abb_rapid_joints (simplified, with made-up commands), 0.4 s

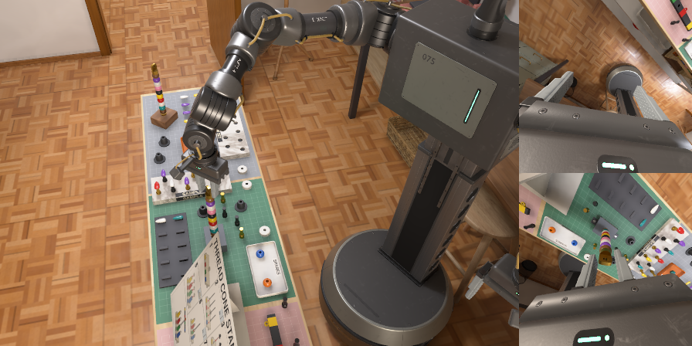R joints 104 18 -128 62 -66 27 -66, 654 -279 248, 0 0 -100, 36 -93 0, 31. L joints -39 135 41 107 -72 29 142, 484 402 403, 0 0 -100, 0 -100 0, 110. Torso joints 837. Camera 1032 405 1160, -42 -52 -74, -78 63 0
T_ROB_R: MoveAbsJ [104.4,18.2,-128.0,62.4,-66.1,27.3,-65.5], v10, fine, tool0;
T_ROB_R: g_MoveTo 31.3;
T_ROB_L: MoveAbsJ [-39.2,135.4,40.8,106.6,-71.6,29.5,141.6], v10, fine, tool0;
T_ROB_L: g_MoveTo 110.0;
Set_torso [837.2];

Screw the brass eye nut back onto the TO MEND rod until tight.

T_ROB_R: MoveAbsJ [105.8,17.7,-130.9,63.5,-63.5,29.0,-116.7], v30, fine, tool0;
T_ROB_L: MoveAbsJ [-39.2,135.4,40.8,106.6,-71.6,29.5,141.5], v10, fine, tool0;
